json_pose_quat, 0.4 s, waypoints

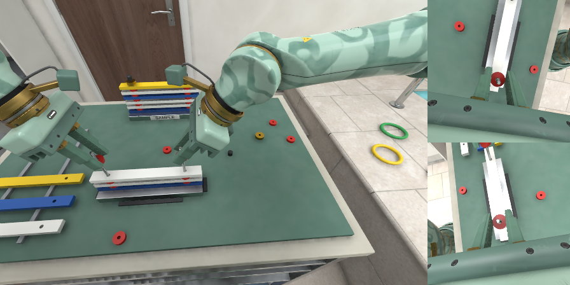R 418 47 144, 1 60 -80, 100 0 1, 23. L 418 209 142, 1 -39 -92, -100 0 -1, 24. Base. Head -4 46. Camera 174 -5 425, 69 -5 -73, -7 -100 0
{"right": {"position": [0.418, 0.047, 0.144], "rotation": [0.220, -0.668, -0.674, -0.228], "gripper": 0.023}, "left": {"position": [0.418, 0.209, 0.142], "rotation": [0.137, 0.692, -0.693, 0.145], "gripper": 0.024}, "base": [0.000, 0.000, 0.000], "head": [-0.067, 0.811]}

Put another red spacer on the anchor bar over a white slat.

{"right": {"position": [0.418, 0.044, 0.104], "rotation": [0.247, -0.658, -0.664, -0.255], "gripper": 0.018}, "left": {"position": [0.419, 0.211, 0.103], "rotation": [0.165, 0.686, -0.688, 0.173], "gripper": 0.018}}
